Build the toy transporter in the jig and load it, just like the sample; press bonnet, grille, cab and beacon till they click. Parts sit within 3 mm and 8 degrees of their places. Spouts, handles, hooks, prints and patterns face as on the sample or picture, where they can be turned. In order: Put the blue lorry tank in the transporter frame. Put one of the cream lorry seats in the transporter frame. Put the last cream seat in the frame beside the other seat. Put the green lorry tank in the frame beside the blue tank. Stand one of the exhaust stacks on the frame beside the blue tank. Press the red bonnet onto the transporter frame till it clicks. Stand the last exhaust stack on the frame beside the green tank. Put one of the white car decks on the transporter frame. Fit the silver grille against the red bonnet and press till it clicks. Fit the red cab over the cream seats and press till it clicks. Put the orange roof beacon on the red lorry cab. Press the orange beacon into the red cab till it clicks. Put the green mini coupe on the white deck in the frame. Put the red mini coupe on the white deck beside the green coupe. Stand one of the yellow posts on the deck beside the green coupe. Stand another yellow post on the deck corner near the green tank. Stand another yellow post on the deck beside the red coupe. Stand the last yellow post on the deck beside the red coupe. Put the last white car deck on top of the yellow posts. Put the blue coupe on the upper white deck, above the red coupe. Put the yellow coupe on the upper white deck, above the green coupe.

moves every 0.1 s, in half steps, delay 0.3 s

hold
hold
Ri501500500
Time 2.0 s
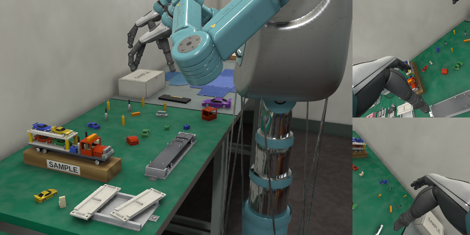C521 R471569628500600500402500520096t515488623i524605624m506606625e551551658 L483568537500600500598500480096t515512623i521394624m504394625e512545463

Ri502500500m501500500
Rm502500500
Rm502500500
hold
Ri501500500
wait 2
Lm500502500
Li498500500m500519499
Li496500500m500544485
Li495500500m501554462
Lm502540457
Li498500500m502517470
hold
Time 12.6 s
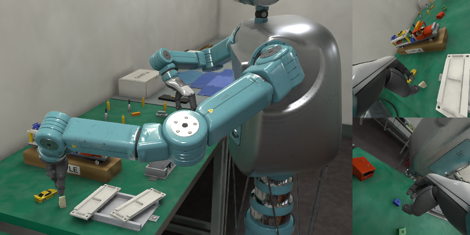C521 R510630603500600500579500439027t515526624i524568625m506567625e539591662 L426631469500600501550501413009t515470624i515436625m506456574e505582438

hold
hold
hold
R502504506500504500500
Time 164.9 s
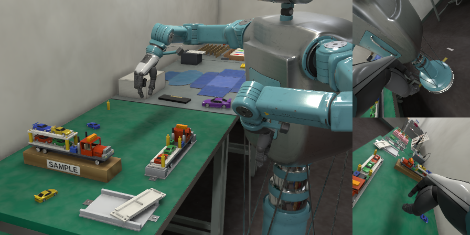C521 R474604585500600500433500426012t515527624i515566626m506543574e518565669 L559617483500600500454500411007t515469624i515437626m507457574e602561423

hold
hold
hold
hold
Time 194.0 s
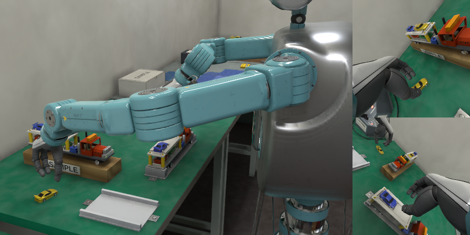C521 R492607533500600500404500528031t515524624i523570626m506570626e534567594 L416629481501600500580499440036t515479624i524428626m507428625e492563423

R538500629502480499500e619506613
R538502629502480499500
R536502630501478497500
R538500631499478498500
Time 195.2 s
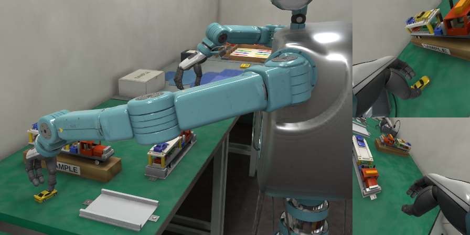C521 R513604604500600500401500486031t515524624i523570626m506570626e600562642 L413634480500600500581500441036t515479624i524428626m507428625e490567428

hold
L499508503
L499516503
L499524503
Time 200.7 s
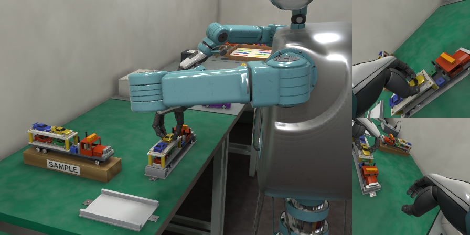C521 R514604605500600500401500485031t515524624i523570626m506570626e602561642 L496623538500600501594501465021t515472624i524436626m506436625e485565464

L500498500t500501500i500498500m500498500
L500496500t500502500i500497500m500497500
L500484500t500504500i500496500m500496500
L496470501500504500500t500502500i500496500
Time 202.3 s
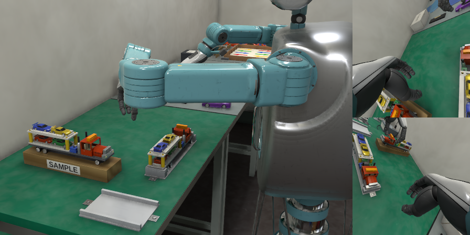C521 R514604606500600500401500485031t515524624i523570626m506570626e602561642 L463605538501600499545499411045t515483624i524423626m507423626e485555445

hold
hold
hold
hold
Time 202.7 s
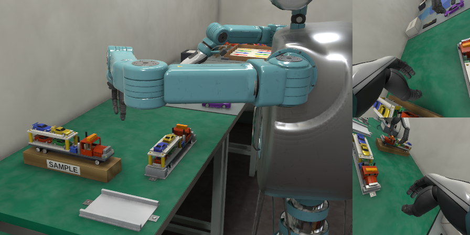C521 R514604606500600500401500485031t515524624i523570626m506570626e602561642 L458605539500600500533500406045t515483624i524423626m507423626e485555446

hold
hold
hold
hold
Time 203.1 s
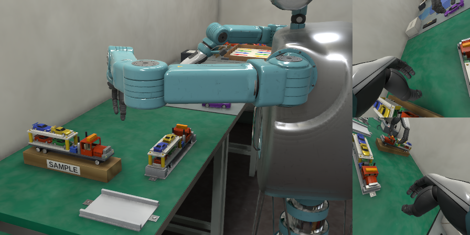C521 R514604606500600500401500485031t515524624i523570626m506570626e602561642 L458605539500600500533500406045t515483624i524423626m507423626e485555446

hold
hold
hold
hold
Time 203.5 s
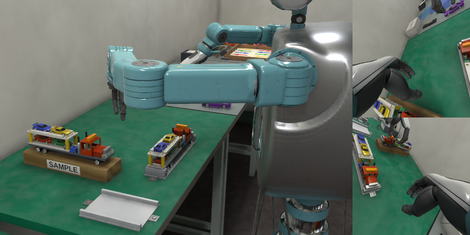C521 R514604606500600500401500485031t515524624i523570626m506570626e602561642 L458605539500600500533500406045t515483624i524423626m507423626e485555446

done
